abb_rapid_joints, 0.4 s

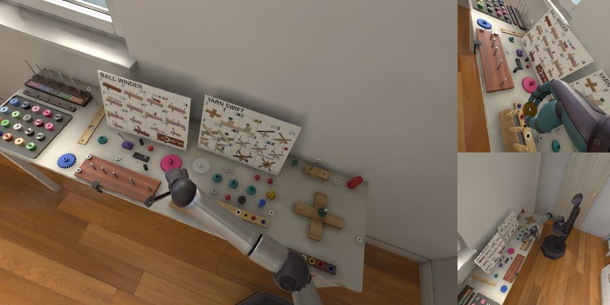R joints -52 59 44 35 -58 63 37, 409 665 181, 0 0 -100, 74 68 0, 28, tips 15 23 124, 24 67 126, 6 66 125, -10 41 59, -22 41 53. Torso joints 516. Base. Camera 120 439 1058, 50 9 -86, 33 -94 10
MoveAbsJ [-51.8,59.2,43.8,35.4,-58.3,62.8,37.4], vmax, fine, tool0;
g_MoveTo 28.4;
Set_thumb [14.7,23.4,124.5];
Set_index [23.5,67.2,125.6];
Set_middle [5.8,66.3,125.2];
Set_ring [-10.3,41.4,59.3];
Set_little [-21.6,41.0,53.4];
Set_torso [515.6];
Set_base [0.0,0.0,0.0];

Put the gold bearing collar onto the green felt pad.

MoveAbsJ [-31.9,44.7,46.2,66.1,-55.8,51.5,43.3], vmax, fine, tool0;
g_MoveTo 13.6;
Set_thumb [15.8,30.1,123.1];
Set_index [23.0,63.8,124.9];
Set_middle [5.8,64.1,124.7];
Set_ring [-10.6,41.6,59.3];
Set_little [-21.2,41.0,53.4];
Set_base [0.1,0.0,0.0];
